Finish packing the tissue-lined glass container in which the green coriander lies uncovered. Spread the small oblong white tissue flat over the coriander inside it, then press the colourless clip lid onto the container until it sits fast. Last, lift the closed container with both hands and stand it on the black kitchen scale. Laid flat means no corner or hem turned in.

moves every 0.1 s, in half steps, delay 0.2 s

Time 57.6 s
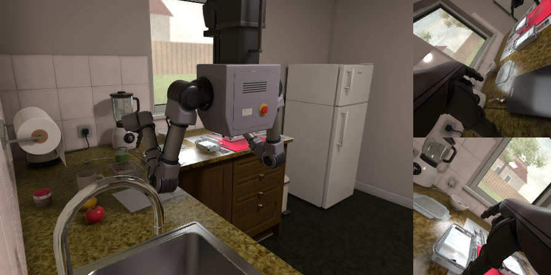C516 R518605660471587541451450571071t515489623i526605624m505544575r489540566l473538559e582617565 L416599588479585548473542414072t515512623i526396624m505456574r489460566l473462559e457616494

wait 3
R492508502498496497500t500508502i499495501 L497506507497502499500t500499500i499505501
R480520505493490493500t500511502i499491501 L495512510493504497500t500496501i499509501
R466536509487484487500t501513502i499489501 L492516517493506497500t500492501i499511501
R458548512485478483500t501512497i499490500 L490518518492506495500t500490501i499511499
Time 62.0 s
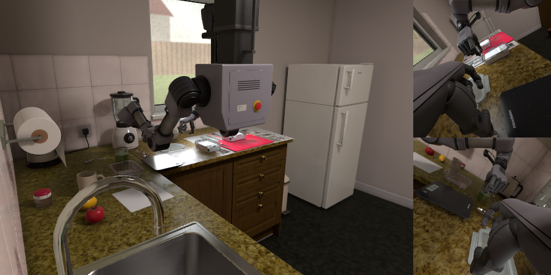C516 R464616675486597482412479456026t515518608i523574610m505543575r489540566l473538559e531596628 L418616641522597508433521429025t515481608i523426609m505456574r489460566l473462560e441595562

B539476500
B529482500
B517490499
hold
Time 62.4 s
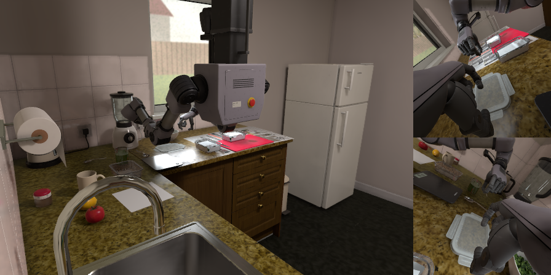C516 R462616698486597482412479456026t515518608i523574610m505543575r489540566l473538559e529596652 L416616664522597508432521429025t515481608i523426609m505456574r489460566l473462560e439595586

hold
L501502494
hold
hold
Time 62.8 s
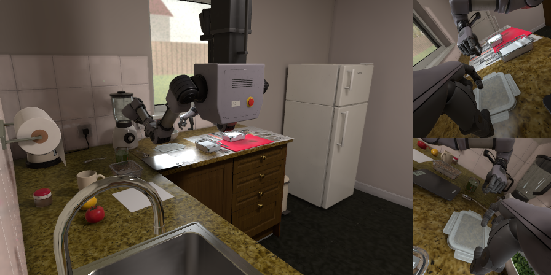C516 R462616700486597481412479457026t515518608i523574610m505543575r489540566l473538559e528596657 L416616666522597507432521429025t515481608i523426609m505456574r489460566l473462560e439595591

hold
hold
R495514503 L501514506
R489530505 L501530513
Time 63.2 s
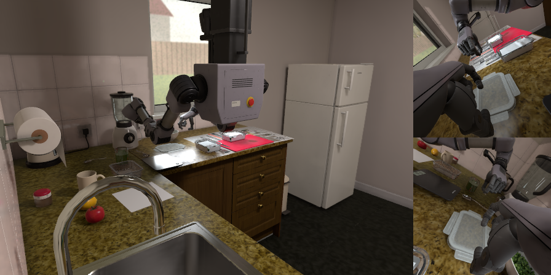C516 R462616700486597481412479457026t515518608i523574610m505543575r489540566l473538559e528596657 L416616666522597508432521429025t515481608i523426609m505456574r489460566l473462560e439595591

R484548505 L501548521
R481560507500502500500 L501560525
R479564508 L502562527500502500500
R481560507 L503560524
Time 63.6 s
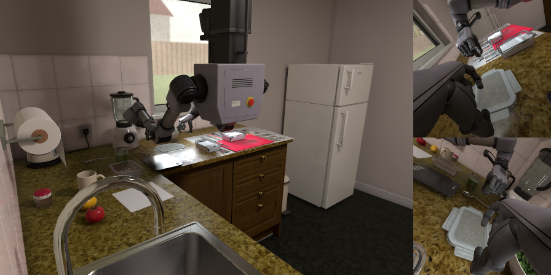C516 R460624701486597481412479457026t515518608i523574610m505543575r489540566l473538559e527595656 L416624670522597507432521429025t515481608i523426609m505456574r489460566l473462560e440594592

R486552504 L503552517
R493546500 L502546508
R496540498 L502540503
R496532498 L501532502
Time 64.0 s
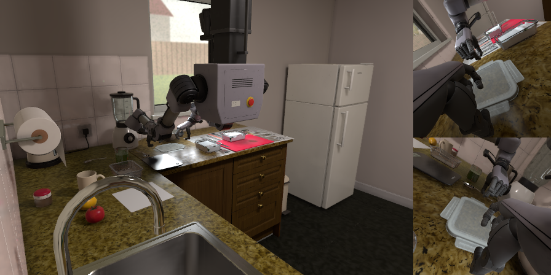C516 R456636703486597481412479457026t515518608i523574610m505543575r489540566l473538559e525593657 L417636674523597507432521430025t515481608i523426609m505456574r489460566l473462560e440591596

R497516499 L501518502
R500506500
hold
hold
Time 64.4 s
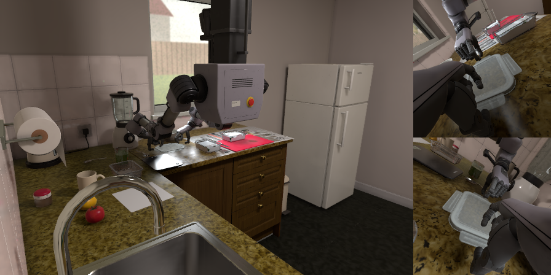C516 R455642702486597481412479457026t515518608i523574610m505543575r489540566l473538559e524593657 L417642674522597507432521430025t515481608i523426609m505456574r489460566l473462560e440591596

hold
R500504500 L500504500
R500508500 L500508500
R500510500 L500510500
R500508500 L500508500
R500508500 L500508500
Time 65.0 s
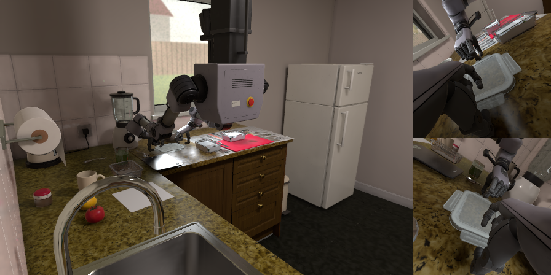C516 R456643702486597481412479457026t515518608i523574610m505543575r489540566l473538559e524593657 L417643674522597507432521430025t515481608i523426609m505456574r489460566l473462560e440591596

R500510500 L500510500
R500510500 L500510500
R500500500 L500500500
Rt499500501
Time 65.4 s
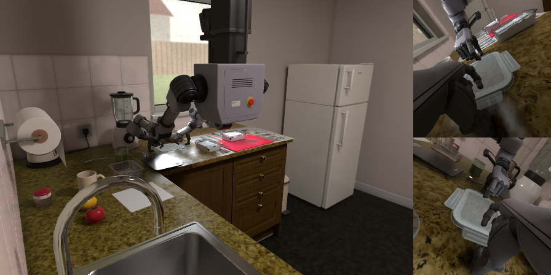C516 R456644702486597481412479457026t516518608i523574610m505543575r489540566l473538559e524593657 L417644674522597507432521430025t515481608i523426609m505456574r489460566l473462560e439590597

Lt500501501
hold
hold
hold
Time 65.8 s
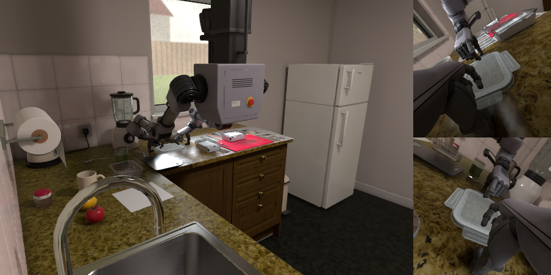C516 R456644702486597482412479457026t516519608i523574609m505543575r489540566l473538559e524593657 L417644674522597507432521430025t516481608i523426609m505456574r489460566l473462560e440591597

R496500498 L503500501
R493500497 L505500504
R492500495 L508500505
R495500496 L507500503
R495500496 L507500503
R495500496 L505500504
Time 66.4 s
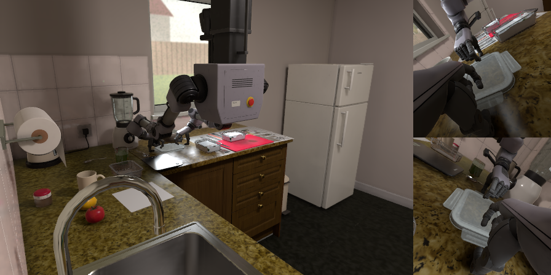C516 R455644702486597481412479457026t515518608i523574609m505543575r489540566l473538559e524593657 L418644675522597507432521430026t516482609i523426609m505456574r489460566l473462560e440590597

R495500496
hold
hold
hold
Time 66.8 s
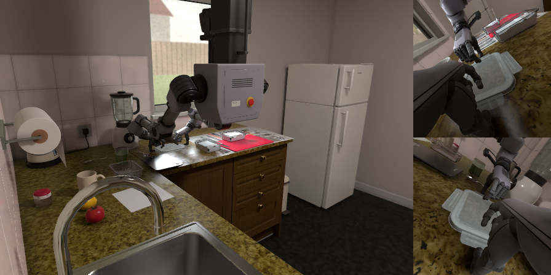C516 R454644701486597482412479457027t515517609i523574609m505543575r489540566l473538559e523593656 L419644676522597507432521430027t516483609i523426609m505456574r489460566l473462560e441590597

R499492498t501502500 L503492501t500498500
R499482498 L503484501
R500474500t501503500 L500474500
R500466500 L500466500t500497499
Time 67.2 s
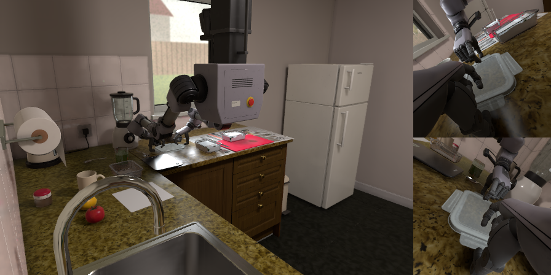C516 R454643701486597482412479457027t515517609i523574609m505543575r489540566l473538559e523593656 L419643676522597507432521430027t515483609i523426609m505456574r489460566l473462560e441591597

R500454500 L500454500
R500442500 L500442500
R498436501t500503499 L501436502
R497436499 L501436502
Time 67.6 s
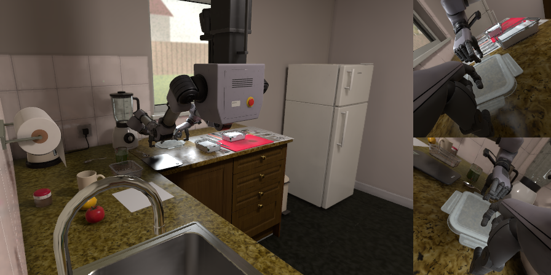C516 R454635701486597482412479457026t516518609i523574609m505543575r489540566l473538559e523593656 L419635676522597507432521430026t515482608i523426609m505456574r489460566l473462560e441592597

R499446498 L501446502
R499458498 L500458500t500497499
R498478501 L500478500
R498492501
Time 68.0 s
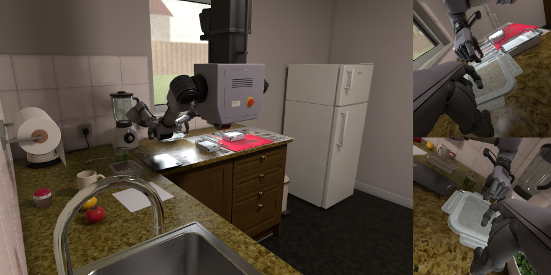C516 R454622701486597482412479457026t515518609i523574609m505543575r489540566l473538559e523593656 L419622676522597507432521430026t515482608i523426609m505456574r489460566l473462560e441591597

Lt501497500
R499500498
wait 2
B499497503
Rt501503499 B498493507
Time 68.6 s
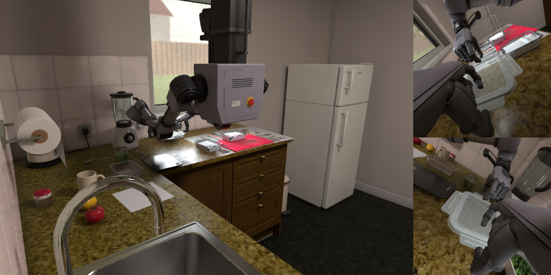C516 R454620701486597482412479457026t515518608i523574609m505543575r489540566l473538559e523592656 L419620676522597507432521430026t515482608i523426609m505456574r489460566l473462560e441591598

B497487513
Lt501496499 B495481518
B494476524
B493471528
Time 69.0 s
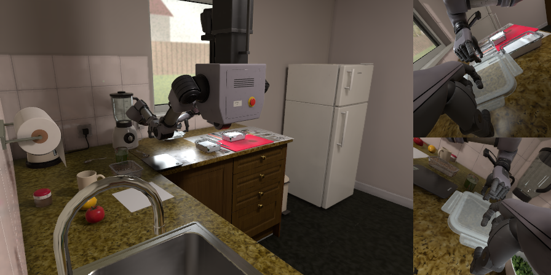C516 R454620700486597481413479456026t515518608i523574609m505543575r489540566l473538559e523592657 L419620674522597508433521429026t515482608i523426609m505456574r489460566l473462560e443591597

B491466534
Lt501496500 B490461539
B490457542
B489451547
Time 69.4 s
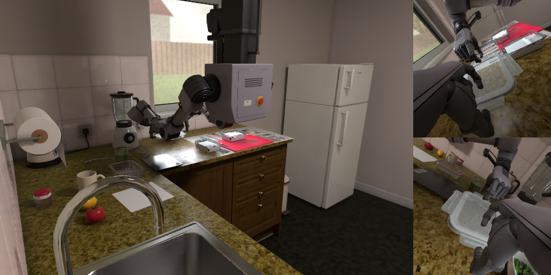C516 R454620699488597480417479449026t516518608i523574609m505543575r489540566l473538559e527592662 L422620670521597510439521423026t515482608i523426609m505456574r489460566l473462560e452591595

B488447551
L504502502t501496499 B487444555
B487442558
B486438561
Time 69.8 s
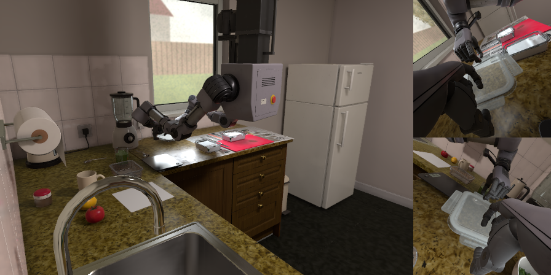C516 R456620697491597479425479438026t516518608i523574609m505543575r489540566l473538559e533592670 L428620664520597512450521416026t516481609i523426609m505456574r489460566l473462560e468591594

B486435564
B485431568
Rt500504500 Lt500496499 B485429569
Lt500495499 B485428570
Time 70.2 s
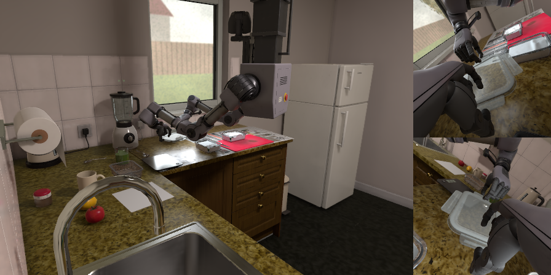C516 R458620694495597477437479425026t516518608i523574609m505543575r489540566l473538559e539592681 L437620657517597516466521408025t516481608i523426609m505456574r489460566l473462560e489591595

B485427571
B485425573
Rt501505499 B485426572
B484426573
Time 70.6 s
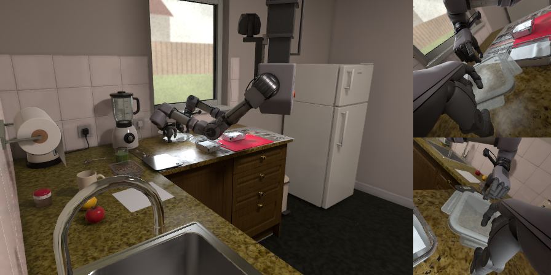C516 R462620692500597477454479414026t515518609i523574609m505543575r489540566l473538559e543592696 L448620651514597519486521403025t515481608i523426609m505456574r489460566l473462560e512591601

B484427572
Rt502505499 Lt501495499 B485428571
B485428571
Rt502506499 B485430569
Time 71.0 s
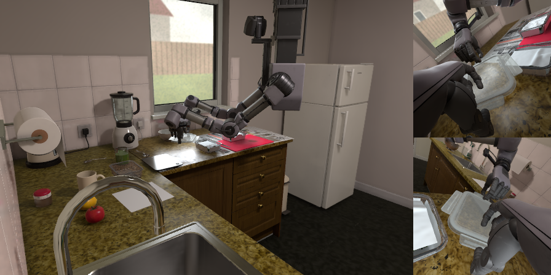C516 R466620690505597477473479406026t515518608i523574609m505543575r489540566l473538559e544592712 L461620647509597522507521402025t515481608i523426609m505456574r489460566l473462560e534591612

Rt501506499 Lt502495499 B485432567
B486433566
B486436562
B487440558
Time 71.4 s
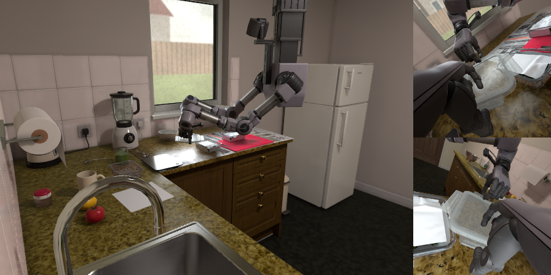C516 R469620689509597479493479402026t516518608i523574609m505543575r489540566l473538559e542592727 L474620646505597523527521406025t515480608i523426609m505456574r489460566l473462560e553591627

Rt501506499 B487443556
B488446553
B489451548
R500500496t501507499 Lt500495499 B489455545
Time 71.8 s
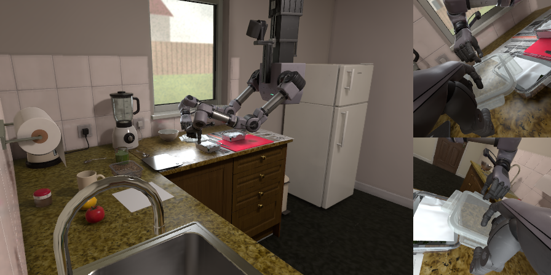C516 R473620689513597481511479403026t516518608i523574609m505543575r489540566l473538559e537592739 L485620648501597523543521412025t516481608i523426609m505456574r489460566l473462560e566591642

B490459541
Rt500507499 Lt500494499 B491464535
B493470530
B493474525
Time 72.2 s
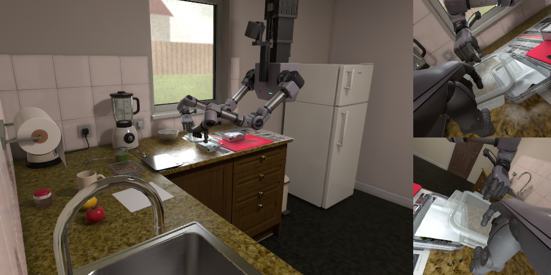C516 R475621690515597483524480405025t516519609i523574609m505543575r489540566l473538559e533592748 L493620650497597523555521419025t516481608i523426609m505456574r489460566l473462560e574591656

B495480520
B496486514
Rt502506499 B497492509
Lt502494499
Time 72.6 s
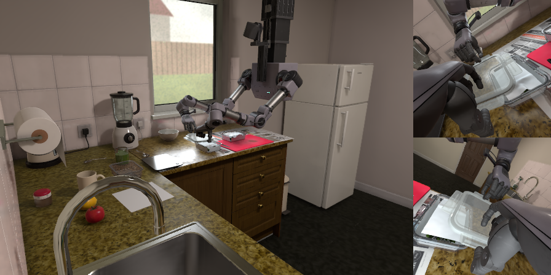C516 R476621691517597484531480407025t515519609i523574609m505543575r489540566l473538559e529592752 L497620652496597523561521423025t515480608i523426609m505456574r489460566l473462560e577591664

hold
hold
hold
Lt501493499
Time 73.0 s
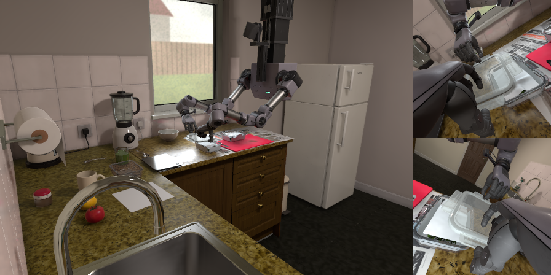C516 R477621690517597484532479408025t516519609i523574609m505543575r489540566l473538559e529592753 L498621652495597523562521424025t516481608i523426609m505456574r489460566l473462560e578591665

hold
hold
R510506508500498500500 L512506509500498500500
R519514516500496500500 L526514519500496500500
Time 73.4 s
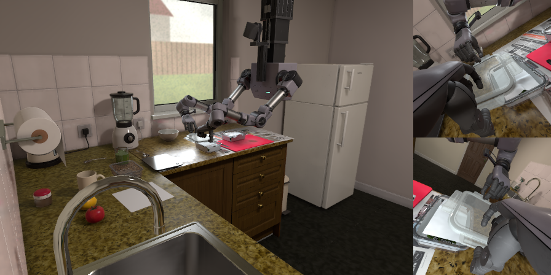C516 R477620690517597484532479408025t516519609i523574609m505543575r489540566l473538559e529592753 L498620652495597523562521424024t516480608i523426609m505456574r489460566l473462560e578591665

R531522523500494500500 L539524533500494500500
R535526526500492500500 L542526538500492500500
R535524526500492500500 L541524536500492500500
R532522522500492500500 L539522533502494499500t501495499
